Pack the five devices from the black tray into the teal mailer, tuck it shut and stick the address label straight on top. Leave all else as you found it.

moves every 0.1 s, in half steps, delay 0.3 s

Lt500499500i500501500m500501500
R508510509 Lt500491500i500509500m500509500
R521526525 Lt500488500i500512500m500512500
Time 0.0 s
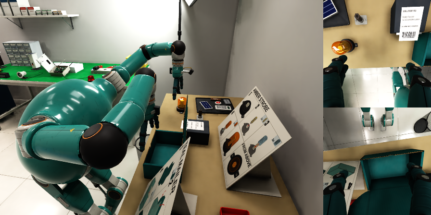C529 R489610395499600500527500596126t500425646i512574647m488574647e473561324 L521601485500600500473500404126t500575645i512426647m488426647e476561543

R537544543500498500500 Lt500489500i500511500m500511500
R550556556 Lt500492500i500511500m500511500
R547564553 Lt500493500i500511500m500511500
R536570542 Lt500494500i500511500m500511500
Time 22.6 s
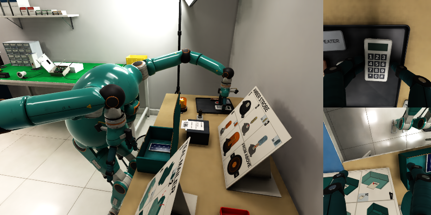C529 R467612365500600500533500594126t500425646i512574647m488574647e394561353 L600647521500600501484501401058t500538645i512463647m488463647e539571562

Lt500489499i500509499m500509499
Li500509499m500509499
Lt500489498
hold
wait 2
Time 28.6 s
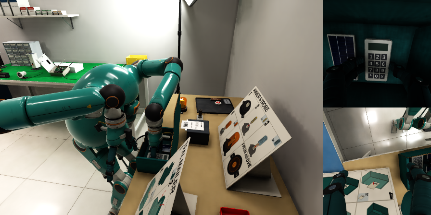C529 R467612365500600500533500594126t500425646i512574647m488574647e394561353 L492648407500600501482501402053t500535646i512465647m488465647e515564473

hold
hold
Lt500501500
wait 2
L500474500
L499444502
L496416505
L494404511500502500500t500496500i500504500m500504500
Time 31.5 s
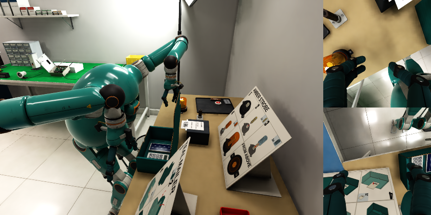C529 R467612365500600500533500594126t500425646i512574647m488574647e394561353 L515621492501600500428501431051t500535645i512466647m488466647e531551564

L594502553501522498500
L594502555501522498500e483512527
L594504555501522498500e486508520
L594502555501522498500e493508512
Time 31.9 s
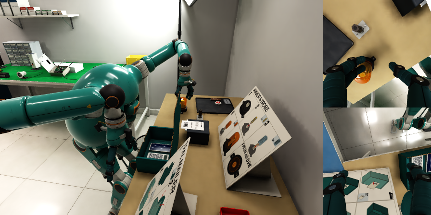C529 R467612365500600500533500594126t500425646i512574647m488574647e394561353 L536621504501600500418501443051t500535645i512466647m488466647e525558579

L592502554501520498500
L594502553501520498500
L592504554500522500500
L594502555500522500500
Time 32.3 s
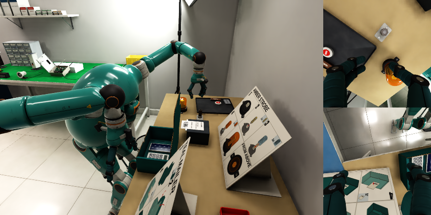C529 R467612365500600500533500594126t500425646i512574647m488574647e394561353 L557622517501600501410501457051t500535645i512466647m488466647e523561584

L594504553500520497500
L591510553500520497500
L578536547501516498500
L563562540501510498500e524520476
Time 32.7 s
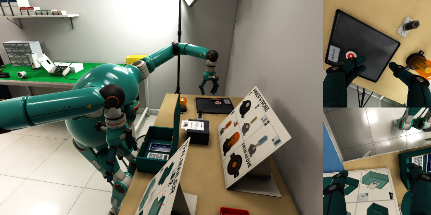C529 R467612365500600500533500594126t500425646i512574647m488574647e394561353 L578622529500600500404500472051t500535645i512466647m488466647e525563582

L544568528
L526556516
L511532509
L503510503
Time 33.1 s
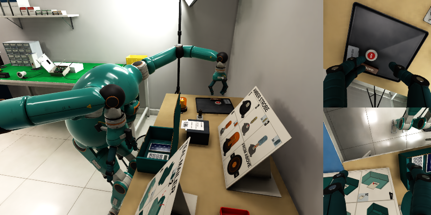C529 R467612365500600500533500594126t500425646i512574647m488574647e394561353 L595630539500600500401500483051t500535645i512466647m488466647e530567577

hold
L498500499
L498502499
L498508496500490500500
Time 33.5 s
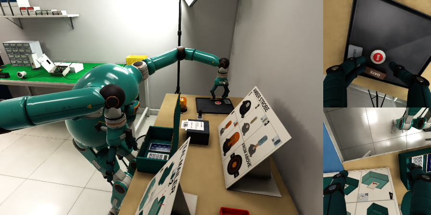C529 R467612365500600500533500594126t500425646i512574647m488574647e394561353 L599638541501600500401501483051t500535645i512466647m488466647e532570576

L497516495500480500500
L496526492500478500500
L497532495500480500500
L497534497500488500500
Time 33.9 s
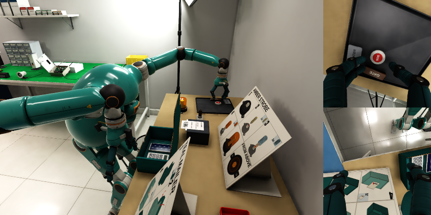C529 R467612365500600500533500594126t500425646i512574647m488574647e394561353 L598638541501600500402501480051t500535645i512466647m488466647e532570576

L500532500
L500518500
L500506500
hold
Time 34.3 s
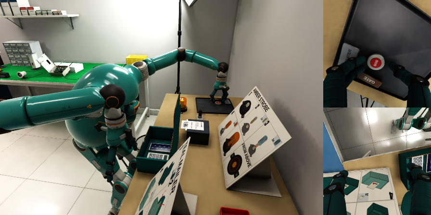C529 R467612365500600500533500594126t500425646i512574647m488574647e394561353 L598645540501600500406501467051t500535645i512466647m488466647e532572576

Lt500496500i500504500m500504500
Lt500489500i500511500m500511500
Lt500496499i500503499m500503499
Lt500491498i500507499m500506499
Lt500489497i500508498m500508498
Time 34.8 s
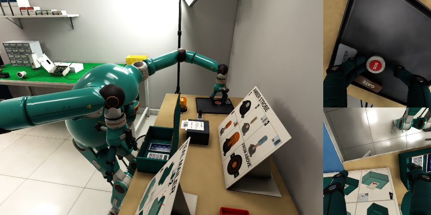C529 R467612365500600500533500594126t500425646i512574647m488574647e394561353 L598647540501600500406501467049t500534645i512468647m488468647e533573576

hold
Li500508498m500509498
Li500508498
hold
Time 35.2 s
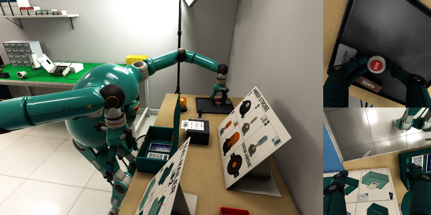C529 R467612365500600500533500594126t500425646i512574647m488574647e394561353 L598647540501600500406501467036t500527645i512473646m488473646e533573576

hold
L500484500
L498464499500498500500
L491442492500492500500
L483424486500486500500e488466506
L474412479500482500500
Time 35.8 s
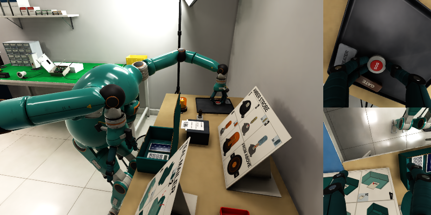C529 R467612365500600500533500594126t500425646i512574647m488574647e394561353 L598646540501600500406501467036t500527645i512474646m488473646e532573576

L461414471502480501500
L444436458502478501500
L429460445500478500500
L420482440500478500500
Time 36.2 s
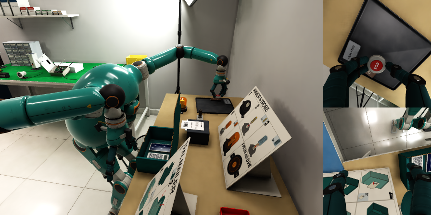C529 R467612365500600500533500594126t500425646i512574647m488574647e394561353 L594630537502600500409502458036t500527645i512474646m488473646e530566577

L417494438499480502500
L418498436499480502500e496488499
L418498436499480502500e498482493
L415500436499482502500
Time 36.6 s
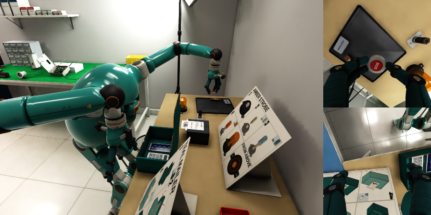C529 R467612365500600500533500594126t500425646i512574647m488574647e394561353 L579620526502600501417502444036t500527645i512474646m488473646e526562580

L415500436499482502500
L417498438499480502500
L415498436499480502500
L416498435499480502500e517480460
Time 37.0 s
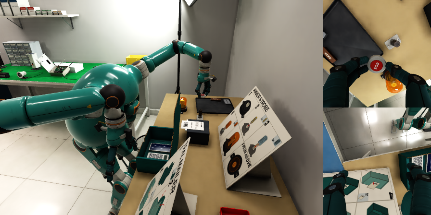C529 R467612365500600500533500594126t500425646i512574647m488574647e394561353 L561620512502600501426502432036t500527645i512474646m488473646e526559579

L418498436500480503500e519474451
L417498438502482501500e520474444
L415498436500482500500e519474435
L417500438499480502500e517474431
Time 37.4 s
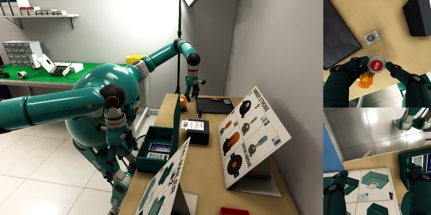C529 R467612365500600500533500594126t500425646i512574647m488574647e394561353 L542620499502600501437502422036t500527645i512474646m488473646e529556572

L418498436499480502500
L419498435499480502500
L423500430499482502500
L434502423499482502500e496472397
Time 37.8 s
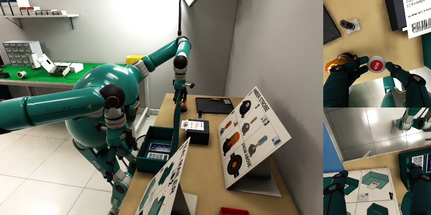C529 R467612365500600500533500594126t500425646i512574647m488574647e394561353 L523619485501600502449502414036t500527645i512474646m488473646e533550558

L440502415500482500500
L453504408500484500500
L466508403499486502500
L475510400497486500500
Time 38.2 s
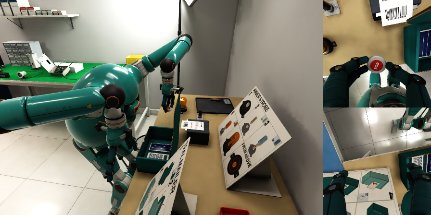C529 R467612365500600500533500594126t500425646i512574647m488574647e394561353 L506620469500600502462502408036t500527645i512474646m488473646e534544536

L484510399498488499500e473504406
L486508396498490499500
L488508400497490500500
L491510416497490500500
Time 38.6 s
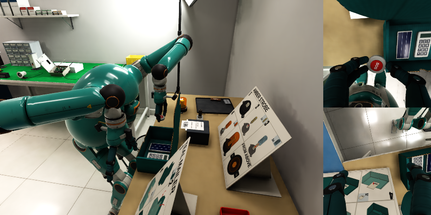C529 R467612365500600500533500594126t500425646i512574647m488574647e394561353 L497621445500600502474502403036t500527645i512474646m488473646e529544506

L493508438498494499500
L497502469
L500500490
hold
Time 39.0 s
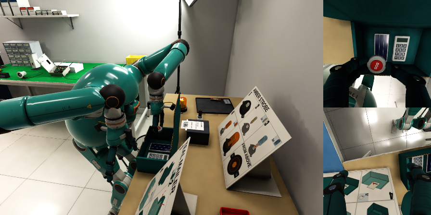C529 R467612365500600500533500594126t500425646i512574647m488574647e394561353 L494623425500600502481502402036t500527645i512474646m488473646e523548490

L502500501499498502500
hold
L500502500500500500500
L503520503
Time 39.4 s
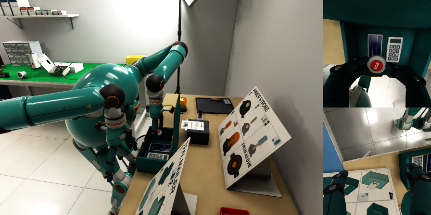C529 R467612365500600500533500594126t500425646i512574647m488574647e394561353 L494624423501600501481502402036t500527645i512474646m488473646e522548489

L507540503
L507560503
L506572505e507530488
L505564504e503524487
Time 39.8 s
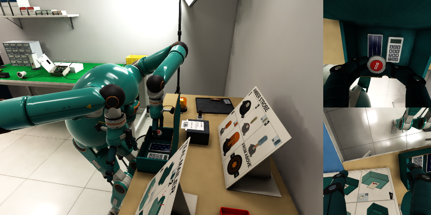C529 R467612365500600500533500594126t500425646i512574647m488574647e394561353 L494625423500600501482501402036t500527645i512474646m488473646e523549490

L502546501
L500534500
L500526500t500493499i500506499m500506499
L500514500t500498500i500502500m500502500
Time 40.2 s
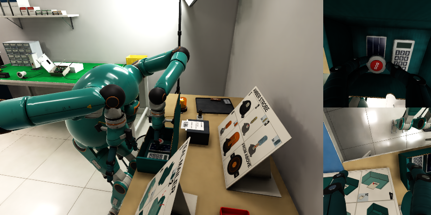C529 R467612365500600500533500594126t500425646i512574647m488574647e394561353 L496639424500600502482502402036t500527645i512474646m488473646e525555487

Lt500501500i500499500m500499500
L500500500t500502500i500498500m500498500
Lt500502500i500497500m500497500
hold
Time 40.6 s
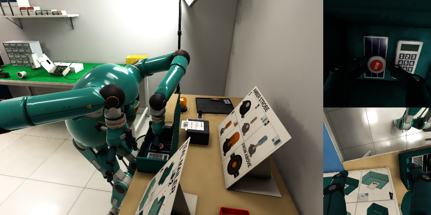C529 R467612365500600500533500594126t500425646i512574647m488574647e394561353 L496645424500600501482501402037t500528645i512474646m488473646e525558486

Lm500499500
Lt500501500i500498500m500499500
Lt500502500
Lm500499500
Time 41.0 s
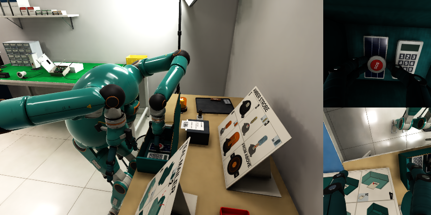C529 R467612365500600500533500594126t500425646i512574647m488574647e394561353 L496645424500600501482501402043t500531645i512470646m488470646e525558486

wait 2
L500474500
L499446502
L495420506
L493408515t500505500i500495500m500495500
L498420544t500513500i500487500m500487500
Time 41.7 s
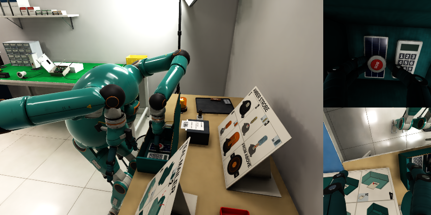C529 R467612365500600500533500594126t500425646i512574647m488574647e394561353 L496643424500600501482501402045t500532645i512469646m488470646e525557487

L501448575501500498500t500515500i500485500m500485500
L505472596501498498500m500488500e519462582
L505490605e519470588
L507498606501498498500
